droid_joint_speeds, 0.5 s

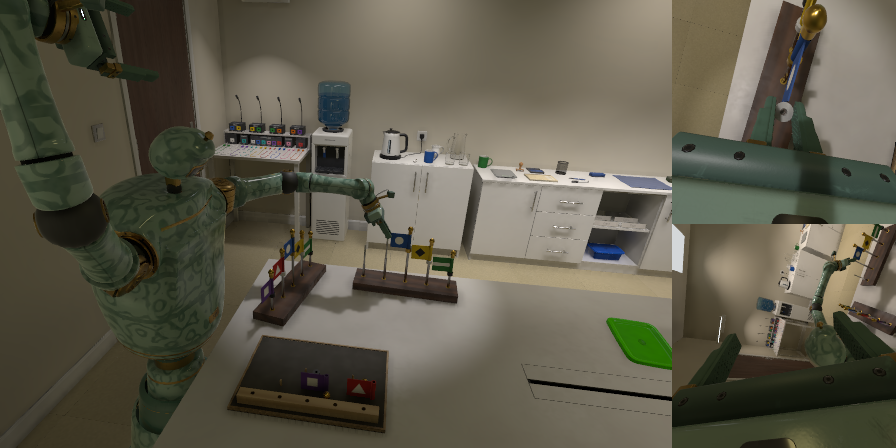R joints 153 42 -35 62 -94 126 -154, 207 -246 894, 25 95 -21, 46 -31 -84, 110. L joints 86 67 -78 72 98 -68 -151, 616 538 237, 54 5 -84, 9 -100 0, 20. Torso joints 309. Base. Camera 684 -914 901, -17 90 -40, 98 20 3

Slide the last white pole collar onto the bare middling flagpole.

[0.00, 0.00, 0.00, 0.00, 0.00, 0.00, 0.00, 0.00, -0.03, 0.00, 0.00, -0.01, -0.01, 0.04, -0.01, 1.00, 0.000, 0.000, 0.000, 0.000]
